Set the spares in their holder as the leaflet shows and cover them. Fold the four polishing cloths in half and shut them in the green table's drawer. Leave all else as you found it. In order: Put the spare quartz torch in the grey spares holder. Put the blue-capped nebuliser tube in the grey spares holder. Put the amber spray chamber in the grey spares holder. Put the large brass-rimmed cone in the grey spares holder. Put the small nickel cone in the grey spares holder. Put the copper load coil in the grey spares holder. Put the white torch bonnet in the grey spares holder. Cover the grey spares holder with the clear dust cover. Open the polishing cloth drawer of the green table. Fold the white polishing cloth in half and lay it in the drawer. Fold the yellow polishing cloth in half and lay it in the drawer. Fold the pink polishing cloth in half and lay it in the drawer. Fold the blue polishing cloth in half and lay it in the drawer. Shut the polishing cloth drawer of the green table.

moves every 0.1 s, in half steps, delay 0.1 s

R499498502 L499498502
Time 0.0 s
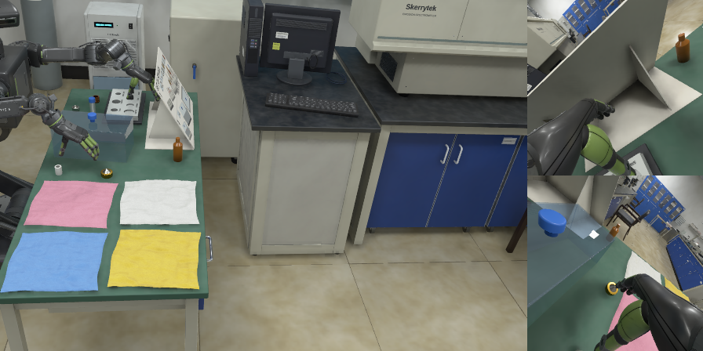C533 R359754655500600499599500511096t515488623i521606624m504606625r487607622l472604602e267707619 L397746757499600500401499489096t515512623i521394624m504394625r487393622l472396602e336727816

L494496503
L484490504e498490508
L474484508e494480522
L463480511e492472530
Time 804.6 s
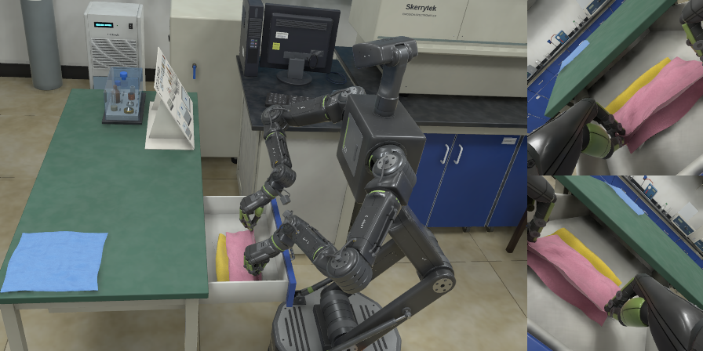C533 R513791618500600500403499478000t515543625i525546624m507549627r490543556l478542551e532729699 L519794563500600500600500500000t516463624i525453625m507455625r490457556l478458551e573723495

hold
hold
R502500501501500503500 L502498501500500504500
R502502501500500504500 L503500502499500506500
R502506501498498508500 L503504502499500509500
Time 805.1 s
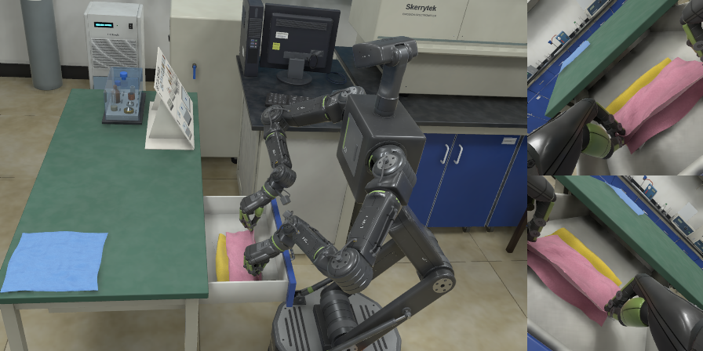C533 R513792618499600500403499478000t515543625i525546624m507549627r490543556l478542551e532729699 L519794563498600500600502500000t516463624i525453625m507455625r490457556l478458551e574723495

R502506501497498512500 L502504504500500512500
R504504500498500511500 L503504502499500509500
R503502499498500508500 L503502502500500507500
hold
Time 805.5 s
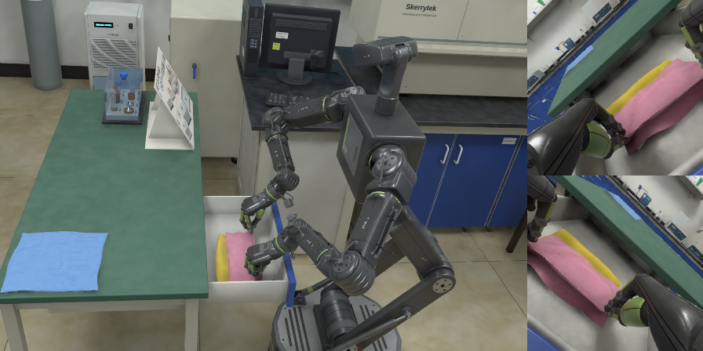C533 R513793618493600499403492477000t515543625i525546624m507549627r490543556l478542551e533731699 L520795563492600500600508500000t516463624i525453625m507455625r490457556l478458551e576725495

R502500501
L500498500499500502500
hold
L502498501
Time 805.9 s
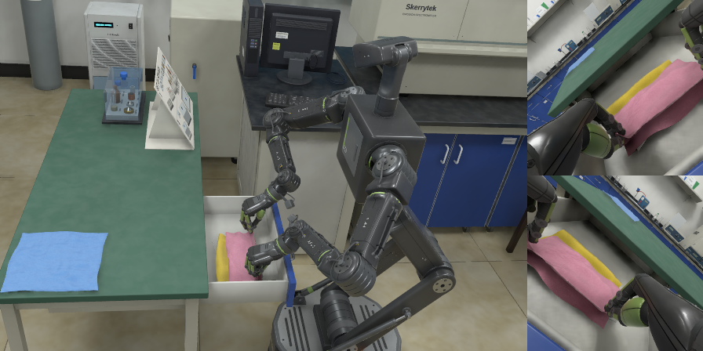C533 R513793618490599498403490477000t515543625i525545624m507549627r490543556l478542551e534732699 L520796563489599500599511500000t516463624i525453625m507455625r490457556l478458551e576726495

hold
Rt503527488 Li497506498
Rt502517492i496497498m498492494r500499502l500499501 Lt500494498i498500500m499499499r500501502l500501501
R503496502t501499498i499508501m500506498r500499504l501498506 L503496502t500502499i500491501m500488500r500501503l501501503
R505496503t501486500i500517502m500512499r500497507l501498505 L506494501t500508500i500488500m500483501r500502508l501503506
R506496501t501484500i501518502m501516500r500498507l500499503 L506496501t500510501i500484501m500482501r500501505l501502507
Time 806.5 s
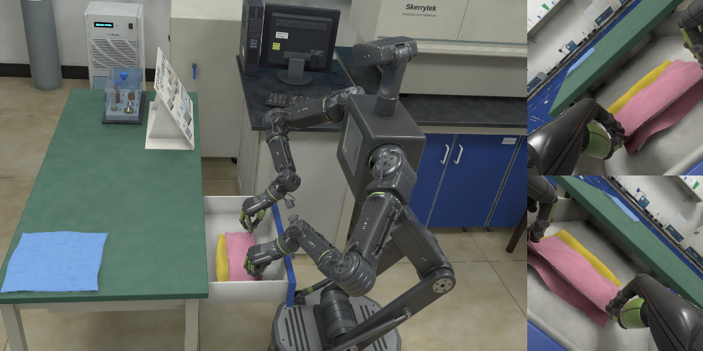C533 R514793618490600498403490477000t514542624i524549625m506553625r490542559l479540554e534731699 L520795563489599500599511500001t516464623i524449625m506448625r490458558l478459553e576726495

R506496501t501486500i500516499m500512500r500499505l500500502 L506498501t499507501i499488500m500490500
R506498501t500495500i499507499m500505500r500500502 L506498501t500502500r500500502l500500502
R506498501r500500502l501500502e497496498 L506498501r500500502l500500501
R506498501i500499500 L506498501r500500502
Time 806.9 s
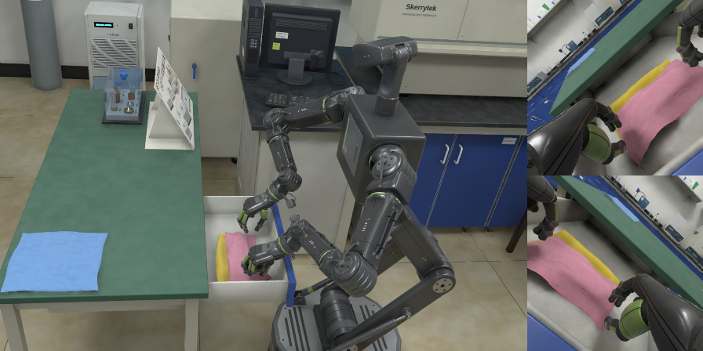C533 R515793618490600498403490477024t515527624i524566625m506566625r490540565l478539557e534732699 L521795563489599500599511500022t515472624i523435625m507434625r490459564l478461559e577726495

R506498501t500501500l500500502 L506498501r500500502
hold
Rl500500501 L503498502
R502498501
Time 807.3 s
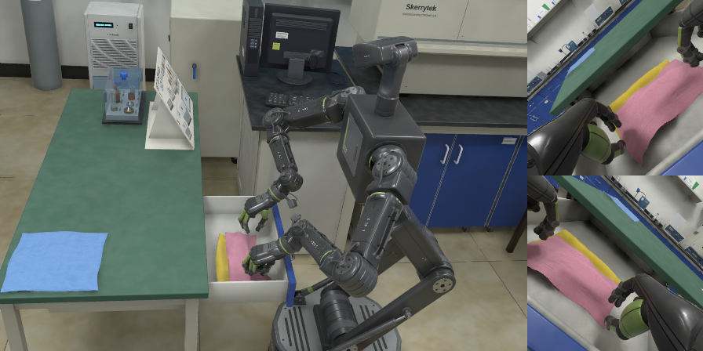C533 R515793618490599498403490477022t515528624i524565625m506566625r490540566l478539559e534731699 L522795563489599500599511500022t515471624i523434625m507434625r490459566l478461559e577726495

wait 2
R502492501 L503492499501500498500
R503486502501500498500 L504486500500498496500
R505480503500500496500 L505480499499498495500
R506474501501500494500 L505474499499500495500
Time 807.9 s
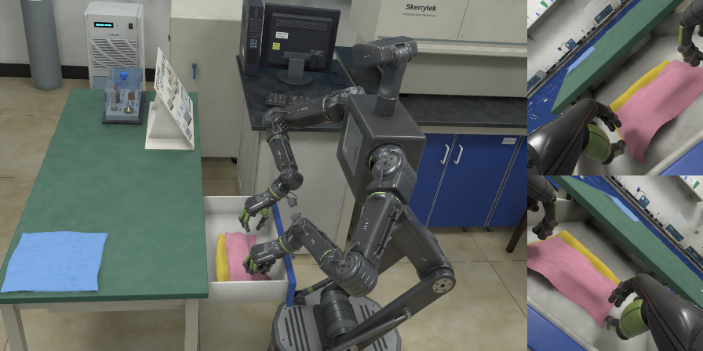C533 R516791618491600498403491477022t515528624i524565625m506566625r490540566l478539559e533731699 L522794563492600500600508501022t515471624i523434625m507434625r490459566l478461559e577725494

R503468502501500494500 L504468498501500494500
R500464500501500494500t500501500i500499500 L502466497501500494500
R499462502501502494500m500499500 L500462496499500495500t500495499i500502499m500502499r500500499
R497462501500502496500e487476499 L498462496499500495500t499500500i500499500m500499500r500501500
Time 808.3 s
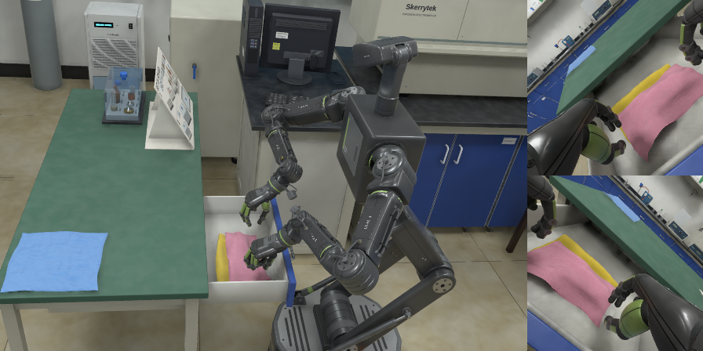C533 R516785618496600499403496477021t515529624i524565625m506566625r490540566l478539559e532728700 L523787562496600500600504501022t515471624i523435625m507434625r490459566l478461559e577722493

R496462500500500496500 L495462497500500496500t500496499i500502500m500502500r500500499
R496462500502500497500t500501500i500499500 L494464494500500496500t500502501i500500501m500501501r500500501e492472493
R496464500t499500500i500500499 L494464494t500496500i500501500m500502500r500500499
R494466499501500498500t500501500i500499500 L493464496t500502500i500499500m500499500r500500501
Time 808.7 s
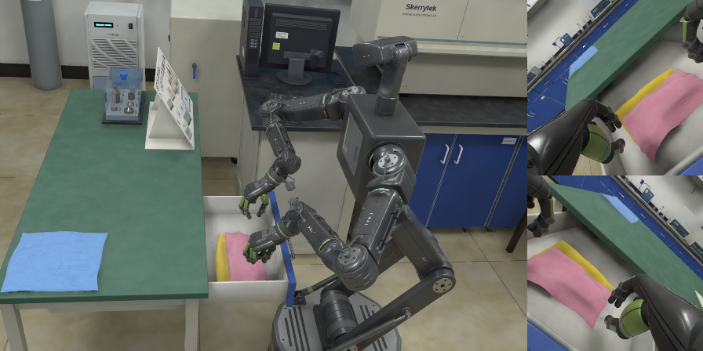C533 R516777618499600500402499478020t515529624i524564625m506565625r490540566l478539559e529723700 L522780561499600500600501501018t515469624i523436625m507436625r490460566l478461559e575717491

R493466500m500499500 L494466499t500501500i500501500m499500500
R491466499i500501500m499500500 L490466501t500501500i500499500
R489466498i500499500m500499500 L488466500t500495499i500502499m500502499r500500499
R486468496500498500500 L486466501t500501500i501500500m501500500r500500499
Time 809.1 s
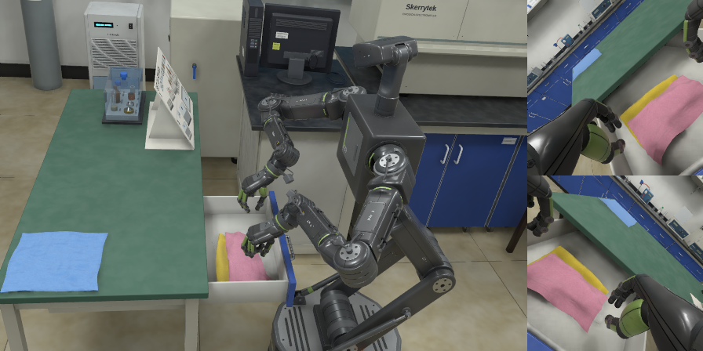C533 R514769618500600500402500478019t515530624i524564625m506564625r490540566l478539559e528720700 L519772561500600500600500501019t515469624i523436625m506436625r490460566l478461559e575713491

R482468494t500505499i500497500m500498500r500500499 L484468500t500497500i500502500m500502500
R482468494t500501500i500499500m500500501 L482468499498500499500t500502501i500501501m500501501r500500501
R481468493m500499500r500501500e489476496 L480470498t500495499i500502499m500502499r500500499
R478472494r500500501 L478470499t500501500i500501500m500500501r500500501
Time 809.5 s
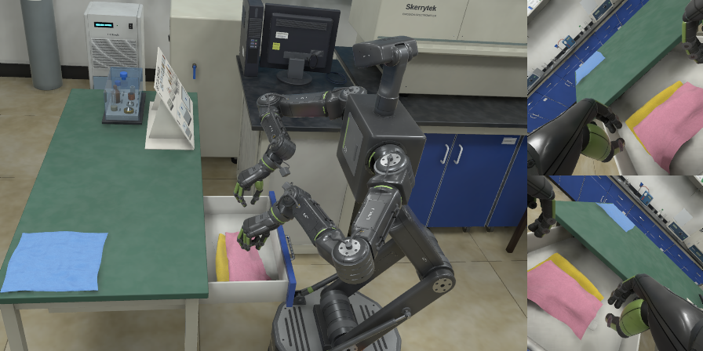C533 R510763617500600500403500477015t515532624i524562625m506563626r490540566l478539559e526716699 L515765560500600500600500501015t515468624i523437625m506438625r490460566l478461559e573710491

R478474494500498500500 L478474499m500500501
R481476493 L480476498t500503501m500499501r500500501
R485482494 L487482499
R490488497 L491486499500498500500
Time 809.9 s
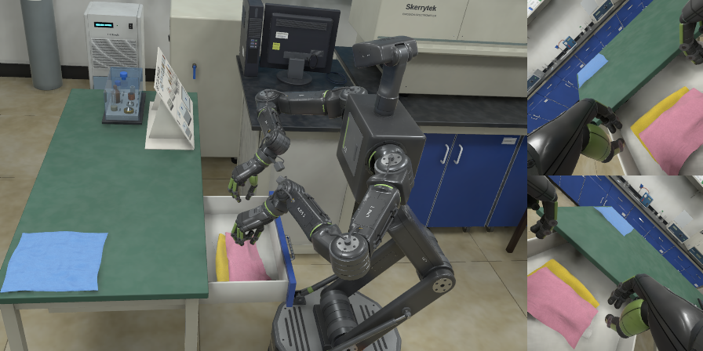C533 R505758615500600500403500476016t515531624i524562625m506563625r490540567l478539559e524712698 L511760560500600500600500501016t515469624i524438625m506437626r490460566l478461559e570708491

hold
hold
R502498501
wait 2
B505504500
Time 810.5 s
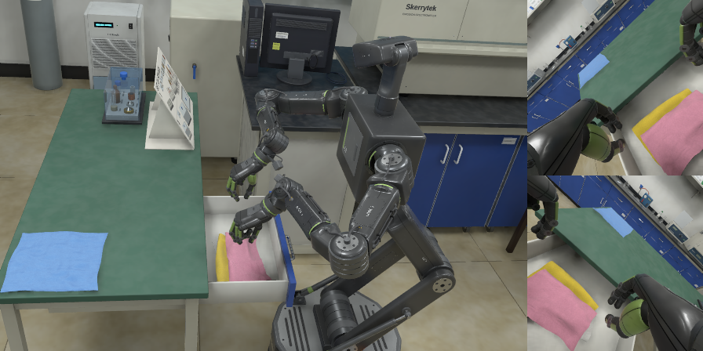C533 R504757615500600500403500476016t515531624i524562625m506563625r490540567l478539559e523711697 L510759560500600500600500502016t515469624i524438625m506437626r490460566l478461559e570707491

B515511500
L497500498 B526519501
B535526501
B542531501
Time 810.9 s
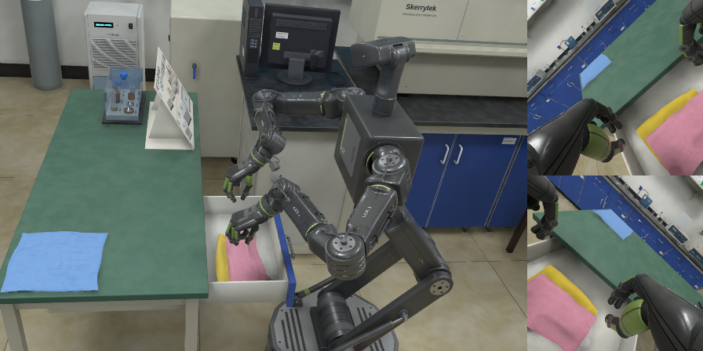C533 R500756611500600500403499476016t515531624i524562625m506563625r490540567l478539559e518711692 L505759556500600499600500502016t515469624i524438625m506437626r490460566l478461559e564708487

B547534501
B550536501
B550537501
B548535501
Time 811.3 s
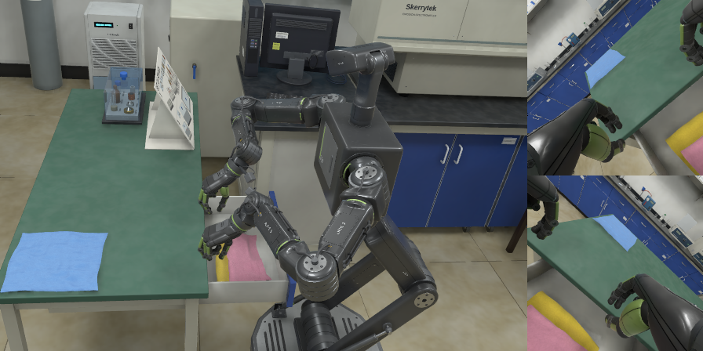C533 R480757592500600500403500476016t515531624i524562625m506563625r490540567l478539559e500711675 L486759537500600500600500502016t515469624i524438625m506437626r490460566l478461559e546708470

B544532501
L505496503 B537527501
B528521501
B519514500
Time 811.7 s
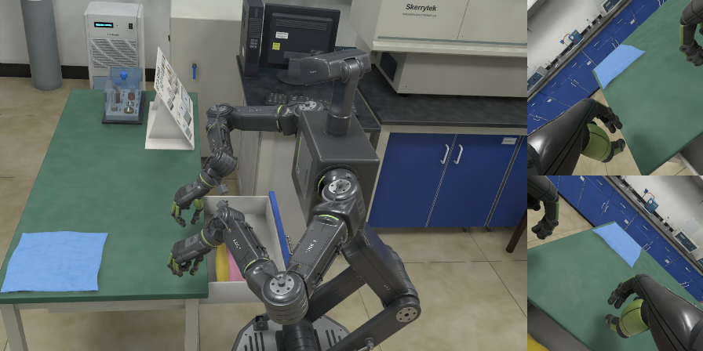C533 R462757575500600501403501475016t515531624i524562625m506563625r490540567l478539559e482711658 L468760520501600500600499502016t515469624i524438625m506437626r490460566l478461559e529707453

B509507500
hold
hold
hold
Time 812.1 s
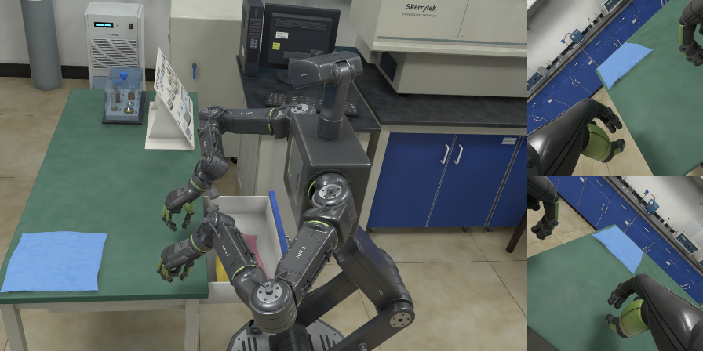C533 R458757571500600500403500475016t515531624i524562625m506563625r490540567l478539559e477711654 L464759516500600500600500502016t515469624i524438625m506437626r490460566l478461559e525708448

hold
hold
hold
hold
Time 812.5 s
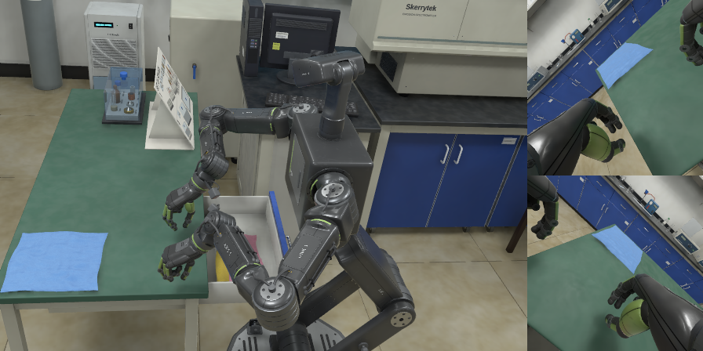C533 R458757571500600500403500475016t515531624i524562625m506563625r490540567l478539559e477711654 L464759516500600500600500503016t515469624i524438625m506437626r490460566l478461559e525708449

hold
hold
R492498502t500498500i500502500m500501500 L492496502t500501500i500498500m500499499
R480496502501500498500t500495500i500505500m500504500 L481496505501500498500t500504500i500495500m500496499
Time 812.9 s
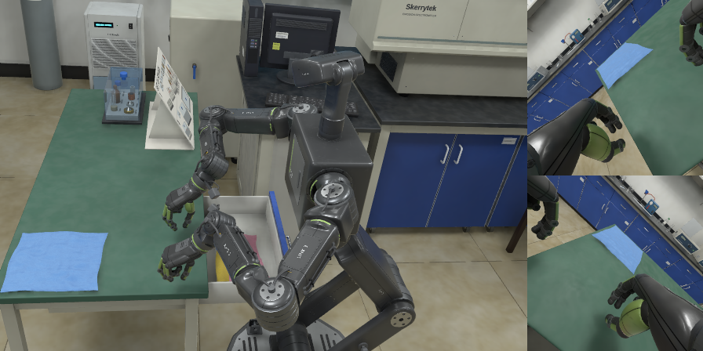C533 R458757571500600500403500475016t515531624i524562625m506563625r490540567l478539559e477711654 L465759516500600500600500502016t515469624i524438625m506437626r490460566l478461559e525708448

R468496502 L467496509499500497500m500496500
R459496504499502497500t500495500i500505500m500506500 L456494509499500497500t500505500i500495500m500495500
R447496504500502496500t500495500i500505500m500505500 L447492508500500496500t500506500i500495500m500495500
R440494504500502496500t500495500i500505500m500505500 L441494510500500496500t500505500i500495500m500495500
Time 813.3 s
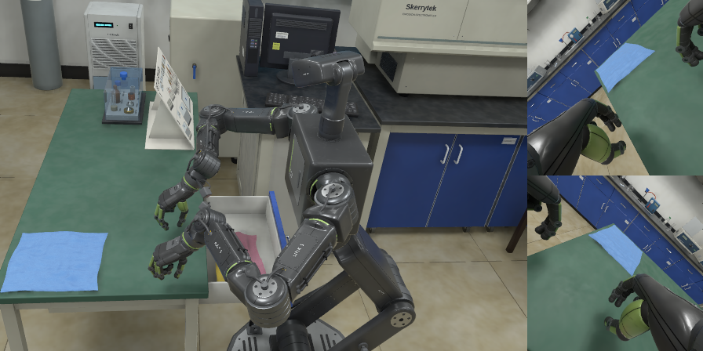C533 R452756571502600501403502476026t515526624i524567625m506567625r490540567l478539559e477710654 L458759517502600500600498502025t515473625i524433625m506433625r490460566l478461559e520708451

R441494502500502496500t500494500i500506500m500506500 L439496509500500496500t500507500i500494500m500494500
R442496501t500495500i500505500m500505500e493488489 L439496509
R440496500501500498500t500493500i500507500m500507500 L440496507499500497500t500507500i500493500m500493500
R440498500502500497500 L440496504499500497500i500495500m500495500e464490530
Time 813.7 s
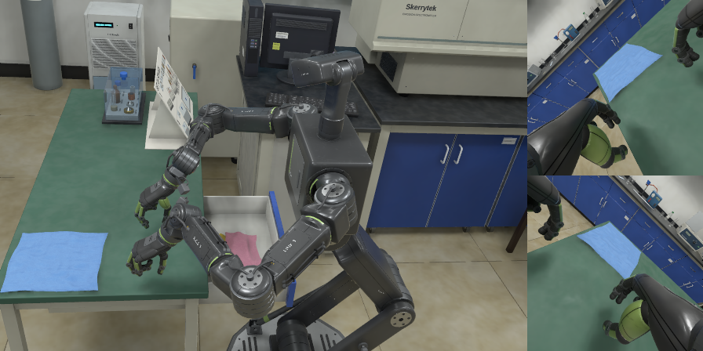C533 R438756572506600501403506477039t515520624i524574625m506574625r490540567l478539559e476708652 L444758519506600500600494502040t515481625i524426625m506426625r490460566l478461559e512708457

R441498498t500492500i500507500m500508500 L440496504501500498500t500508500i500492500m500492500
R442498496499502497500t500495500i500504500m500504500 L441498502501500498500t500505500i500496500m500496500
R442500496t501495500i500504500m500504500 L442498501499500497500t500505500i500496500m500496500
R442502496500500500500 L442500501
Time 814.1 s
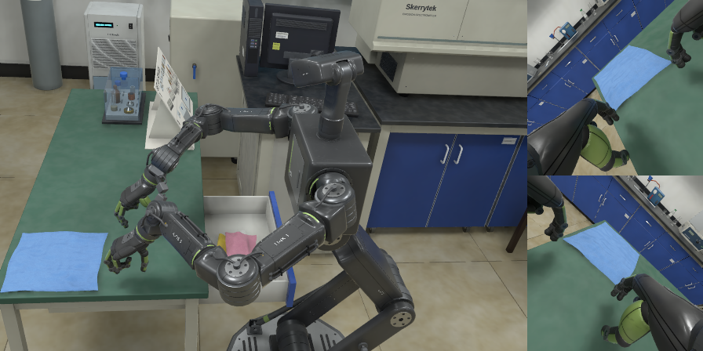C533 R425756571509600502403509477055t514512624i524582625m506582625r490540567l478539559e474707647 L431758520509600500600491502055t515488625i524418625m506418625r490460566l478461559e505707464

R442506496501500498500 L442506501500500500500
R443510495 L443512499501500498500
R443516495500500500500 L441516498499500497500
R445520496500500500500 L443518499
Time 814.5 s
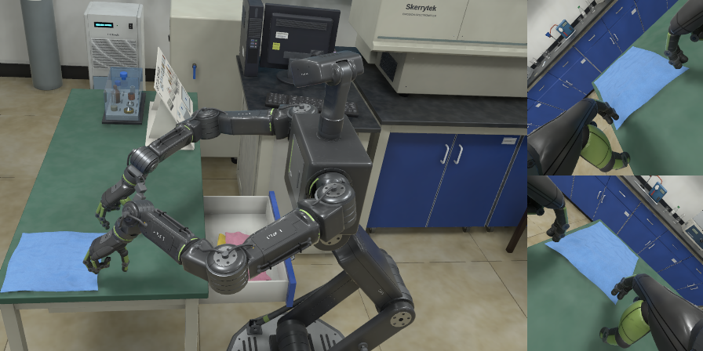C533 R412757570511599503403511478059t515509624i524584625m506584625r490540567l478539559e472707639 L417760520511599500599489502059t515491625i524416625m506416625r490460566l478461559e498707473

R449518496500500500500e494498450 L449516500500500500500
R456516495500500500500 L457516498
R467510497 L469512498
R480508498 L479508497
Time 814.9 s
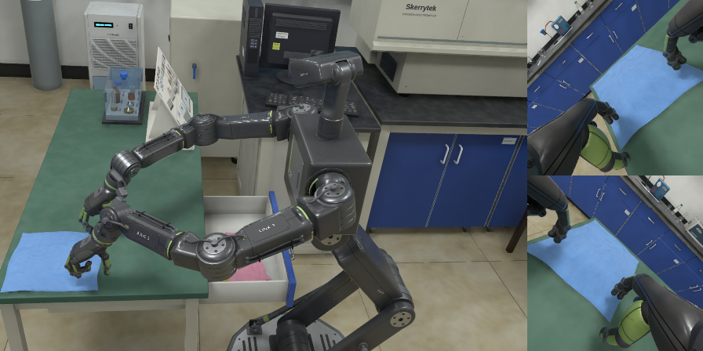C533 R401761569512599503403512477059t515509624i524584625m506584625r490540567l478539559e471707629 L407764519513599500599487502059t515491625i524416625m506416625r490460566l478461559e492708484

R491502499 L491502499
L500498500500500500500
hold
L502498501
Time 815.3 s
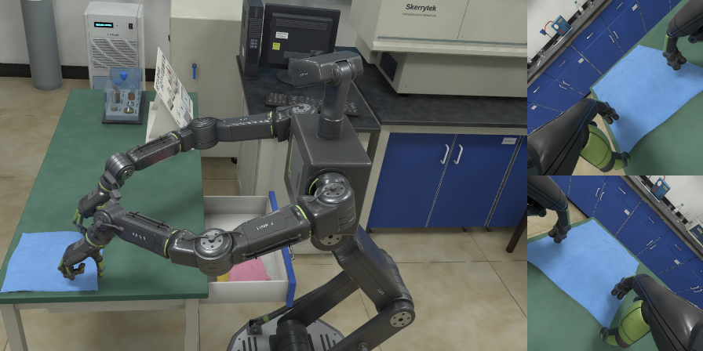C533 R397763568512599503403512477059t515509624i524584625m506584625r490540567l478539559e471707625 L402766519512599500599488502059t515491625i524416625m506416625r490460566l478461559e491708487

hold
hold
R503502499 L503500499
R501506498 L501504498
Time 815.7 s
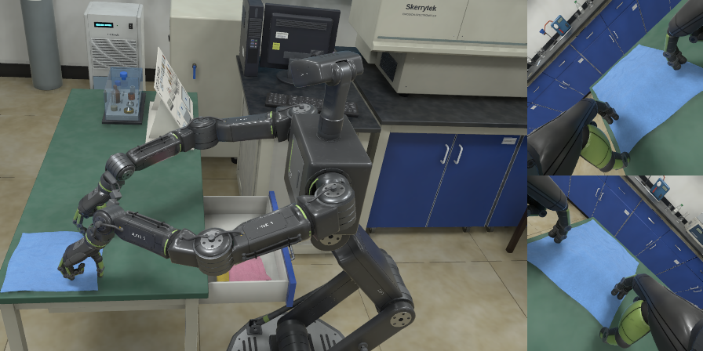C533 R397763568512599503403512477059t515509624i524584625m506584625r490540567l478539559e471707625 L402766519512599500599488502059t515491625i524416625m506416625r490460566l478461559e491708487

R498510496 L498510496
R496512495 L497514498
R497514494 L497514498
R499512495 L495512497
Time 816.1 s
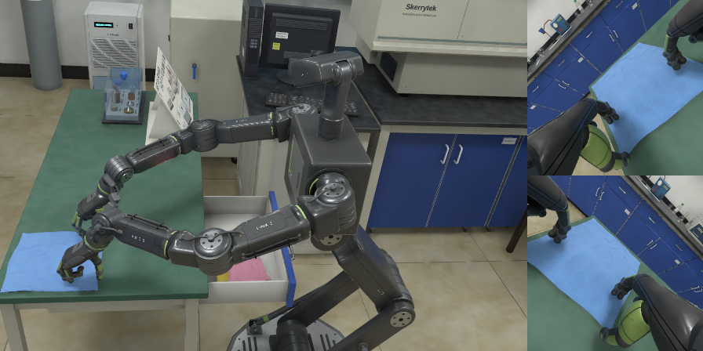C533 R396766567512599503403512478059t515509624i524584625m506584625r490540567l478539559e471708623 L401768518513599500599487502059t515491625i524416625m506416625r490460566l478461559e490710489

R498510496 L498510496
R499508497 L499506497
L500502500
hold
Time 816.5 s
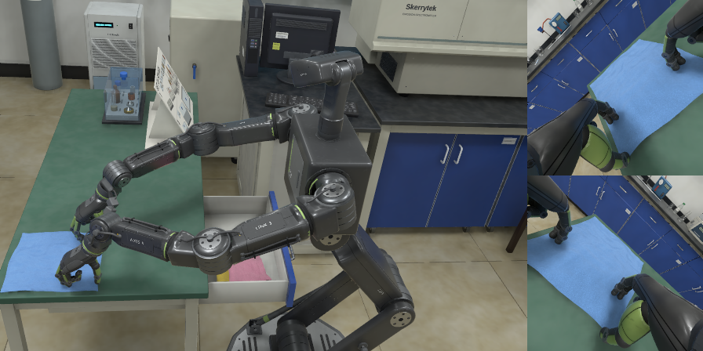C533 R395769566512599502403512477059t515509624i524584625m506584625r490540567l478539559e472709619 L400771517512599500599488502059t515491625i524416625m506416625r490460566l478461559e490711490

hold
hold
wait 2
L504496498
hold
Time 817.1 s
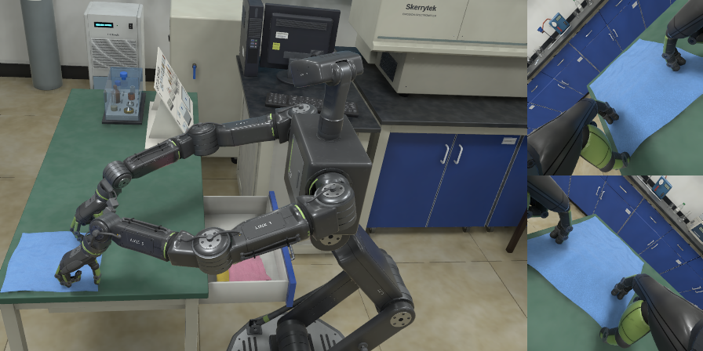C533 R395769566512599503403512477059t515509624i524584625m506584625r490540567l478539559e472710619 L400771517512599500599488502059t515491625i524416625m506416625r490460566l478461559e490711491

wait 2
L503498502
R504500500 L503500502
R504502500 L504502500
R504502500 L504502500
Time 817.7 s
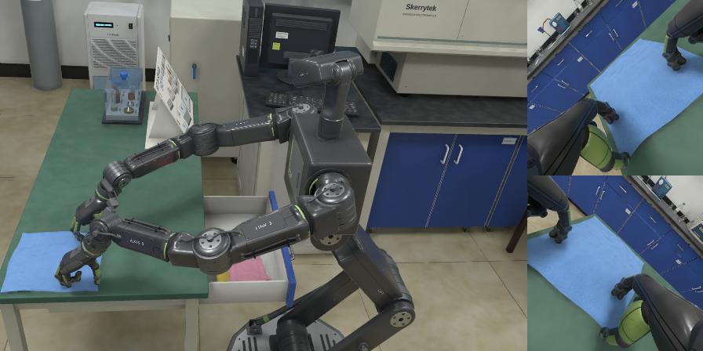C533 R395769566512599503403512478059t515509624i524584625m506584625r490540567l478539559e472710619 L400771517512599500599488502059t515491625i524416625m506416625r490460566l478461559e490711490

R503502502 L504502500
R503502502 L503502502
R503504502
R503504502501500498500 L503502502
